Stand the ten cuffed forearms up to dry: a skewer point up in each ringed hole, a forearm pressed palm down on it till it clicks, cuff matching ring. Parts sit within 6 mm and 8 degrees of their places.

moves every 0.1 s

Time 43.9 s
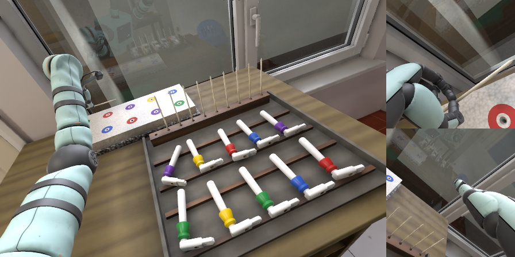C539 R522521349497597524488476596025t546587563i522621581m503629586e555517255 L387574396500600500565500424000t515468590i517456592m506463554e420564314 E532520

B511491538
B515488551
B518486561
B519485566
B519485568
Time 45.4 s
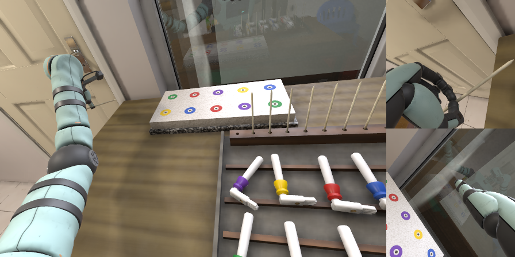C539 R523521349497597524488476596025t546587563i522621581m503629586e555517254 L387574396500600500565500424000t515468590i517456592m506463554e421564314 E532520

B521482563
B522481568
B522481568
B521482564
B518485555
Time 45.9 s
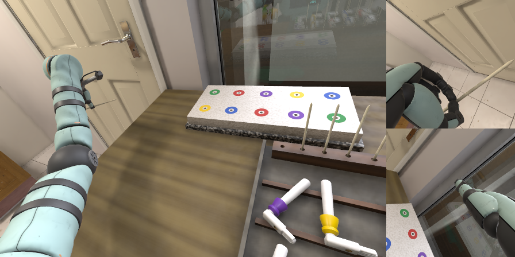C539 R522521349497597524488476596025t546587563i522621581m503629586e555517253 L387574396500600500565500424000t515468590i517456592m506463554e420563314 E532520

B514488544
B509492529
B504496514
hold
hold
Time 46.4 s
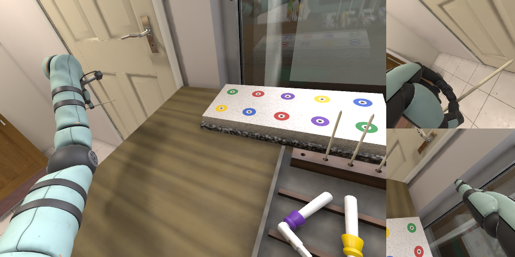C539 R522521349497597524488476596025t546587563i522621581m503629586e555517255 L387574395500600500565500424000t515468590i517456592m506463554e419564313 E532520

hold
hold
E494501
E474502
E443504
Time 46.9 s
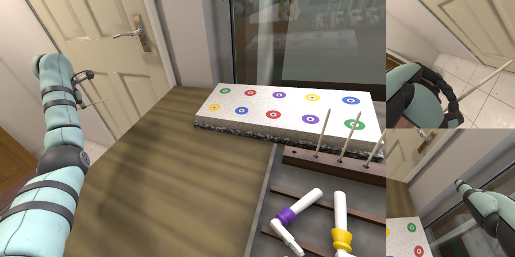C540 R515521350496597523482476595025t546587563i522621581m503629586e553516259 L378574389500600500570500428000t515468590i517456592m506463554e414563308 E528520

E410505
E385507
E376507
E384507
E409506
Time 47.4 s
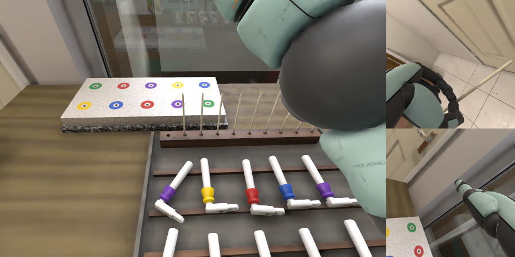C545 R446519340484597518434476571025t546587563i522621581m503629586e526515282 L309572299500600500597500476000t515468590i517456592m506463554e382562251 E494522

E445504
hold
hold
hold
hold
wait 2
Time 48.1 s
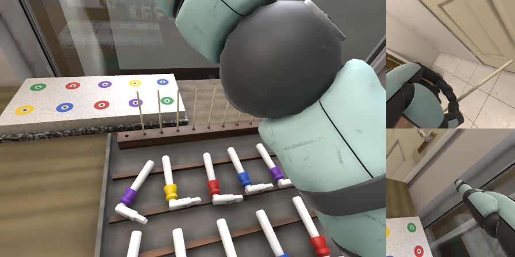C545 R432519332482597515426476562025t546587563i522621581m503629586e519515286 L301572275500600500599500489000t515468590i517456592m506463554e380562236 E486523

L513495505506503497500
L524492511512506493500
L530489512514507491500
L533487510515507491500
L534486507515507491500
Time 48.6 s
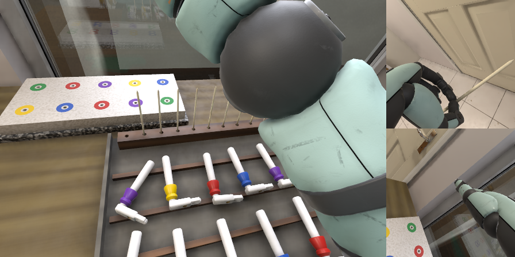C545 R432519332482597515426476562025t546587563i522621581m503629586e519515286 L313569281512597520597492478000t515468590i517456592m506463554e384567241 E486523

L535484506515507491500
L536484507515507490500
L536484509514508490500
L537484511514508490500
L538484514515508490500
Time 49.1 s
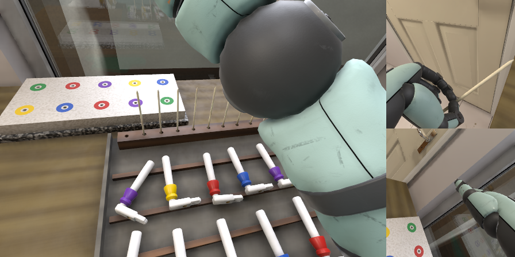C545 R432519332482597515426476562025t546587563i522621581m503629586e519515286 L332561286532584543591484462000t515468590i517456592m506463554e396565255 E486523

L538484517515508491500
L538484519515507491500e527486523
L539485522515507490500e528487520
L539486525514508491500
L539487529514508491500
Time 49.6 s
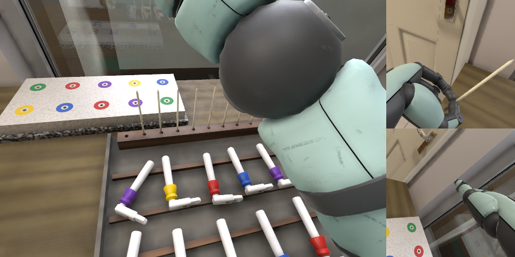C545 R432519332482597515426476562025t546587563i522621581m503629586e519515285 L353553298552562559582483445000t515468590i517456592m506463554e413556269 E486523

L540488531515508491500
L540489534515507491500
L538490536514507492500
L537491538513507492500
L536493539512506492500
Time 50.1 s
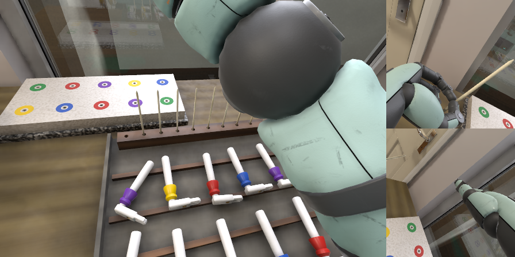C545 R431519332482597515426476562025t546587563i522621581m503629586e518515285 L375548319569535563570488430000t515468590i517456592m506463554e429556274 E486523

L534495541512505493500
L532496542512505494500
L531498544511505494500
L528501546510504494500
L524505547509504495500
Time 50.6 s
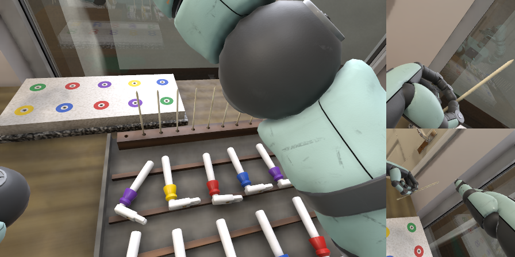C545 R431519332482597515426476562025t546587563i522621581m503629586e518515285 L392546343578513561562495422000t515468590i517456592m506463554e437565274 E486523

L520510546508503495500
L513518540507502496500
L506525531506502497500
L501525517504501498500t502497499
L499522505
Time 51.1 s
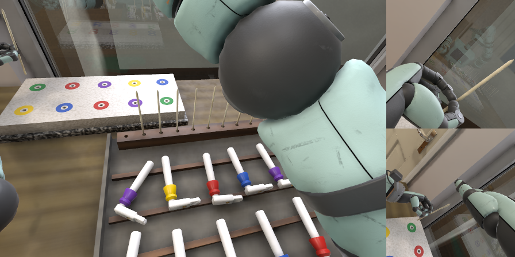C545 R431519332482597515426476562025t546587563i522621581m503629586e518515285 L398557363582500557557500418000t515468590i517456592m506463554e432568272 E486523

L500512499501499500500
L501502498
hold
hold
hold
hold
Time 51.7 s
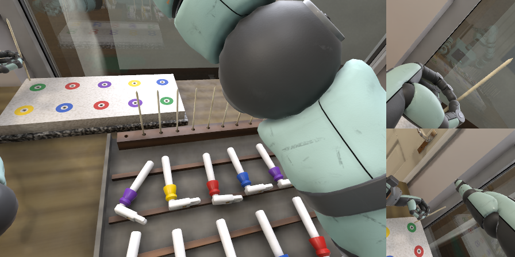C545 R431519332482597515426476562025t546587563i522621581m503629586e518515285 L398561363582500557557500418000t516468590i517456592m506463554e431570272 E486523

hold
L501498497
hold
hold
hold
L501503500501502496500
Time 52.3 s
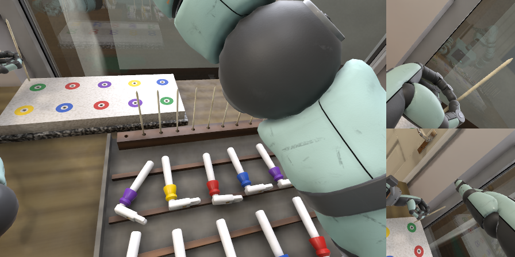C545 R431519332482597515426476562025t546587563i522621581m503629586e518515285 L398561363582499557557500418000t516468590i517456592m506463554e431570271 E486523

L501508500503504492500
L501508500503505492500
L501505500502504493500
L501504499501502496500
L502504498
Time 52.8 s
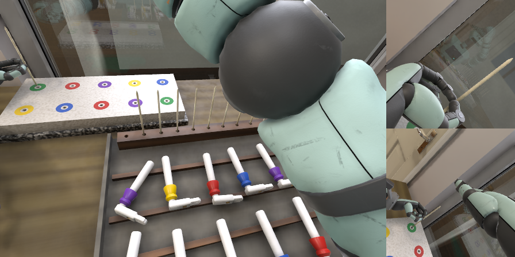C545 R431519332482597515426476562025t546587563i522621581m503629586e518515285 L397565364585487551551497414000t516468590i517456592m506463554e426570270 E486523

L502504497
L502503498500500500500
L502503498
L501502498
hold
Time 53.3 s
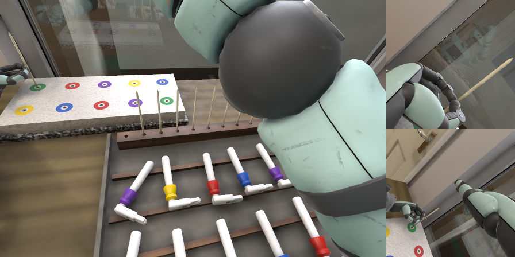C545 R431519332482597515426476562025t546587563i522621581m503629586e518515285 L397568364585487551551496414000t516468591i517456591m506463554e425571269 E486523

L502498498
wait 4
L502497498
hold
L502497497
hold
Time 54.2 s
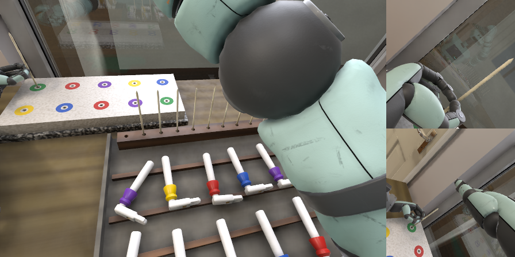C545 R431519332482597515426476562025t546587563i522621581m503629586e518515285 L398568364585487551551497414000t516468591i517456591m506463554e425571269 E486523

L502497498
hold
R510498498500498500500 Lt500498499i500502499
R523498498500493500500 Lt499500500i500501500
R538498499500489500500 L502498498t500501500i500499500
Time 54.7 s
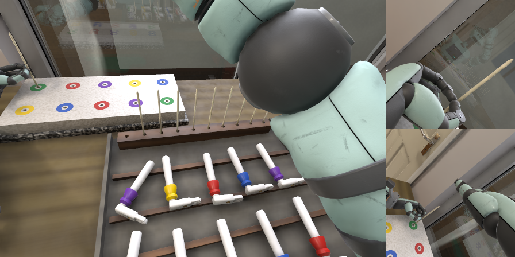C545 R438519332481597514421476557025t546587563i522621581m503629586e524516289 L398568364585487551551497414000t516468591i517456592m506463554e426571270 E486523

R548499499500485500500 Lt500502500i500498500
R554498499500483500500 L495497494t500503500i500497500
R556498498499483500500 L483497486t499507500i499491500m500500503
R553498498499483500500 L474492478503501503500t499505500m500500505
R548498499499484499500 L471483472507502509500i498495500m500500505e476491495
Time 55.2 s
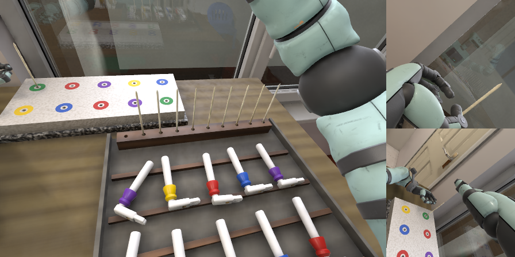C545 R463519331477597509409475533025t546587563i522621581m503629586e550525300 L390567359585488551551499414005t515474591i516449592m506463557e421571268 E486523

R541498499499487499500 L478471470509503513500i499498500m500500505
R532498498499490500500 L493458472510503514500
R522498499500493500500 L504450474510503515500
R511499499 L510448476511504515500
L510450478511504515500
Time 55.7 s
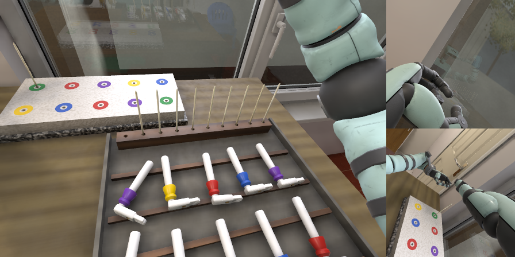C545 R477519331476597505405476518025t546587563i522621581m503629586e560529302 L387544343589505545541531414007t515475591i515447592m506463562e420564270 E486523

L508454479510504513500e500480504
R500498499 L507461482508503511500e499481503
L505470485506502509500e496486501
L502480489504502506500e495492500
hold
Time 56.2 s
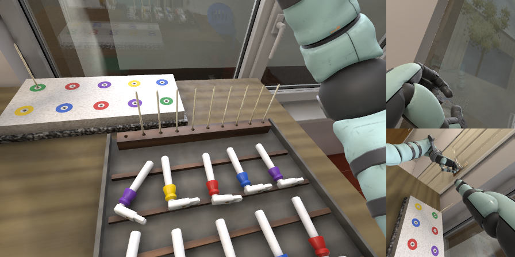C545 R477519331476597505405476518025t546587563i522621581m503629586e560529302 L389528336589515543531547417007t515475591i515447592m506463562e420556272 E486523

L501497498
hold
hold
hold
hold
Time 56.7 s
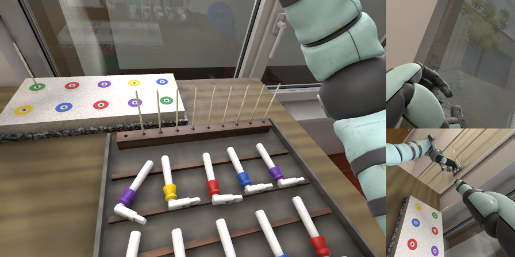C545 R477519331476597505405476518025t546587563i522621581m503629586e560529302 L389528336589515542531547417007t515475591i515447592m506463562e420556272 E486523

R500499500 L501500499
hold
hold
hold
L501497498
L497493496501498502500
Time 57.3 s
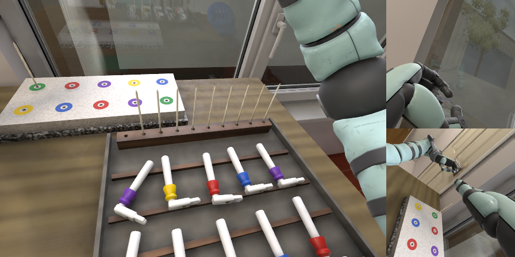C545 R477519331476597505405476518025t546587563i522621581m503629586e559529302 L389528336590515542531547417007t515475591i515447592m506463562e420556272 E486523

L492485493503495506500e492499497
L487475489504491510500e487499495
L483466485506488514500e484497494
L483458482508486518500e480496492
L486451480509484522500e478496490
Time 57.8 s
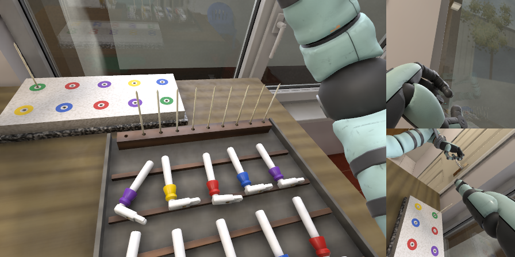C545 R477519331476597505405476518025t546587563i522621581m503629586e560529302 L380515331575529559533561428007t515475591i515447592m506463562e413554269 E486523

L493444479511483526500e476494488
L503441479512483530500e474494486
L516443482512484534500e474494484
L531449487512487538500e474494483
L545460494511490540500e474494481
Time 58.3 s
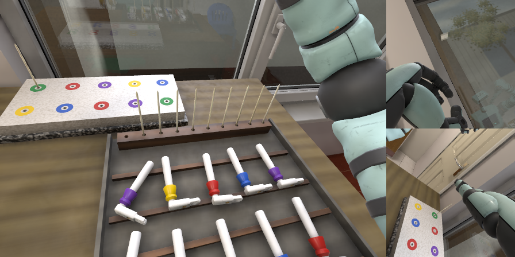C545 R477519331476597505405476518025t546587563i522621581m503629586e560529302 L383486322528546584505587451007t515475591i515447592m506463562e399551261 E486523

L555478503509493541500e475495479
L563497510507498542500e477495478
L572517513505504543500e480495479
L582537513503512545500e484495482
L587554507502520546500e487495485
